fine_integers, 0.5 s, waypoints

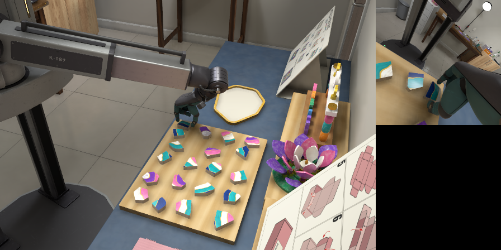R 478 382 844, -1 0 -100, -100 -9 1, 26, tips 15 17 122, 15 78 123, 6 36 87, -9 32 78, -18 32 70. Base. Camera 1086 -518 1682, -43 65 -62, 83 55 0
47781,38231,84375,23156,-21074,-94,2561,1519,1664,12218,1543,7819,12305,622,3631,8667,-866,3182,7832,-1805,3223,6996,0,0,0

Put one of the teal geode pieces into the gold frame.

47775,38231,83932,23163,-21084,-91,305,1525,2699,12175,1547,6801,12306,621,3580,8471,-866,3082,7582,-1740,3236,6927,0,0,0
